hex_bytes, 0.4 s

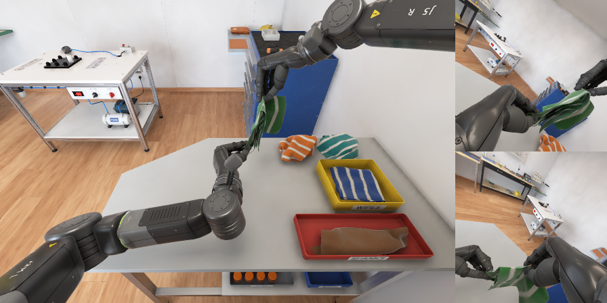R 91 252 474, -20 98 -2, -76 -14 64, 0, tips 15 38 124, 22 50 126, 4 49 127, -13 47 121, -27 49 110. L 48 367 411, 66 18 73, 74 0 -67, 0, tips 15 -41 125, 24 -49 125, 5 -48 126, -13 -47 121, -27 -49 109. Base. Head 0 40. Camera 573, 0 68 73, 100 0 0

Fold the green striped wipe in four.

7F97C98198138227E8FFF8008008008008008008008008008008008008008008008797917766FF8FD80EFFF800800800800800800800800800800800800800800800800800800800800
